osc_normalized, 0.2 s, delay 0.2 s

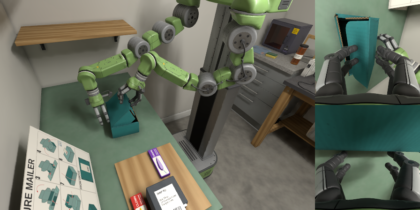R 658 -53 875, -10 22 -97, -1 97 23, 94, tips 18 -55 147, 18 55 146, -18 55 147, -18 -55 147. L 528 -6 984, 52 -5 -85, 85 -9 53, 45, tips 18 30 146, 18 -31 146, -18 -31 146, -18 31 146. Base. Camera 715 693 1550, -37 -68 -64, -89 44 4

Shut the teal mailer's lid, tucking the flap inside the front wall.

[0.000, 0.000, 0.000, 0.000, 0.000, 0.000, -0.49, 0.000, 0.000, 0.000, 0.000, 0.000, 0.000, 0.000, 0.000, 0.000, 0.000, 0.000, 0.000, 0.007, -0.003, -0.051, -0.002, 0.095, 0.012, 0.28, 0.000, 0.000, 0.000, 0.000, 0.000, 0.000, 0.000, 0.000, 0.000, 0.000, 0.000, 0.000, 0.000, 0.000, 0.000]
